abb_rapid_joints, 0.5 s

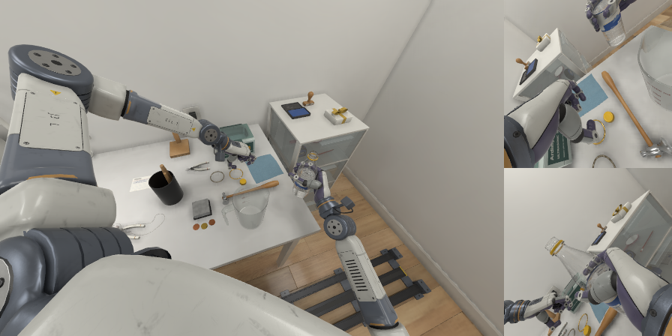R joints 9 16 -32 103 56 -8 51, 543 33 178, 22 97 3, 97 -23 9, 29, tips 16 13 126, 20 62 123, 4 52 125, -12 55 121, -28 67 109. L joints 114 53 -147 104 -66 14 158, 532 250 104, 0 0 -100, -67 74 0, 27, tips 16 -18 107, 16 -77 108, 6 -44 74, -10 -40 66, -21 -39 60. Torso joints 675. Base. Camera 121 31 633, 60 25 -76, 39 -92 0
T_ROB_R: MoveAbsJ [8.6,16.2,-32.2,103.3,55.7,-8.3,50.7], vmax, fine, tool0;
T_ROB_R: g_MoveTo 29.4;
T_ROB_R: Set_thumb [15.7,12.7,126.4];
T_ROB_R: Set_index [20.3,61.9,123.4];
T_ROB_R: Set_middle [4.0,52.3,125.0];
T_ROB_R: Set_ring [-11.6,55.4,121.3];
T_ROB_R: Set_little [-28.2,67.5,108.7];
T_ROB_L: MoveAbsJ [114.2,52.6,-147.1,104.0,-65.8,14.4,158.5], vmax, fine, tool0;
T_ROB_L: g_MoveTo 27.4;
T_ROB_L: Set_thumb [15.8,-17.7,106.6];
T_ROB_L: Set_index [16.2,-76.6,107.8];
T_ROB_L: Set_middle [6.4,-43.5,74.0];
T_ROB_L: Set_ring [-10.0,-40.0,65.9];
T_ROB_L: Set_little [-21.0,-39.4,59.5];
Set_torso [674.9];
Set_base [0.0,0.0,0.0];

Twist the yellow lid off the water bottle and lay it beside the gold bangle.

T_ROB_R: MoveAbsJ [22.3,26.6,-45.3,103.6,55.2,0.3,43.6], vmax, fine, tool0;
T_ROB_R: g_MoveTo 14.2;
T_ROB_R: Set_thumb [14.9,32.5,125.4];
T_ROB_R: Set_index [20.2,52.6,121.0];
T_ROB_R: Set_middle [4.2,50.3,123.9];
T_ROB_R: Set_ring [-11.7,53.5,120.5];
T_ROB_R: Set_little [-27.7,65.1,108.5];
T_ROB_L: MoveAbsJ [121.9,66.8,-130.4,113.0,-78.6,37.4,169.6], vmax, fine, tool0;
T_ROB_L: g_MoveTo 27.5;
T_ROB_L: Set_thumb [15.8,-17.8,106.6];
T_ROB_L: Set_middle [6.4,-43.5,74.1];
T_ROB_L: Set_ring [-10.0,-39.9,65.9];
T_ROB_L: Set_little [-21.5,-39.1,59.7];
Set_base [0.0,-0.1,0.0];
